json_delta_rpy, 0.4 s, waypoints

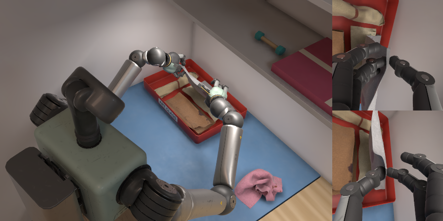R 718 61 216, 63 61 -47, 69 -17 70, 0, tips 0 -12 146, 23 30 147, 0 5 143, -23 30 147. L 764 279 205, 74 2 -67, 67 1 74, 0, tips 0 11 145, 23 -19 146, 0 -6 144, -23 -19 147. Base. Camera -284 -606 1349, 50 47 -73, 69 -73 1

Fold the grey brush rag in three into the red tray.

{"right": {"position": {"x": -2.8, "y": 0.1, "z": -2.0}, "thumb": {"thumb_x": 0.0, "thumb_y": 4.3, "thumb_z": -1.9}, "index": {"index_x": 0.0, "index_y": 0.0, "index_z": -0.1}, "middle": {"middle_x": 0.0, "middle_y": -7.9, "middle_z": -3.9}, "ring": {"ring_x": 0.0, "ring_y": 0.8, "ring_z": 0.6}}, "left": {"position": {"x": -4.2, "y": 1.5, "z": 0.0}, "rotation": {"roll": -0.2, "pitch": 0.1, "yaw": 0.1}, "thumb": {"thumb_x": 0.0, "thumb_y": -3.1, "thumb_z": -1.0}, "index": {"index_x": 0.0, "index_y": -0.1, "index_z": -0.1}, "middle": {"middle_x": 0.0, "middle_y": 7.2, "middle_z": -3.4}, "ring": {"ring_x": 0.0, "ring_y": 0.4, "ring_z": 0.0}}}
